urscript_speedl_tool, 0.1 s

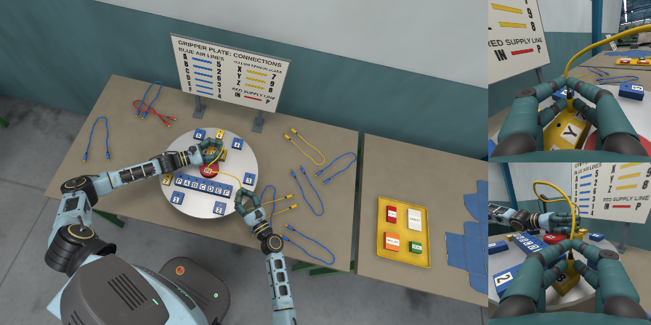R 57 1010 330, -51 -1 86, 86 -2 51, 0, tips 19 -3 130, 19 9 132, -19 12 131, -19 -10 131. L -27 998 516, 93 1 36, 35 13 -93, 0, tips 18 2 130, 19 -12 130, -19 -11 128, -19 12 128. Base. Camera 1939, 6 91 41, 100 -7 0

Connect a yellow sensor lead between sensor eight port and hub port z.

speedl(in_tool([0.010, 0.001, 0.000, 0.00, 0.00, 0.00]), a=5) # right
rq_move(255) # right
set_thumb([-0.001, -0.052, 0.031]) # right
set_index([0.000, 0.070, 0.059]) # right
set_middle([0.000, 0.050, 0.050]) # right
set_ring([0.000, -0.064, 0.047]) # right
speedl(in_tool([0.009, -0.001, 0.001, 0.00, 0.00, 0.00]), a=5) # left
rq_move(255) # left
set_thumb([0.001, 0.046, 0.033]) # left
set_index([0.000, -0.058, 0.045]) # left
set_middle([0.000, -0.046, 0.033]) # left
set_ring([0.000, 0.049, 0.038]) # left
set_base([0.000, 0.000, 0.00])
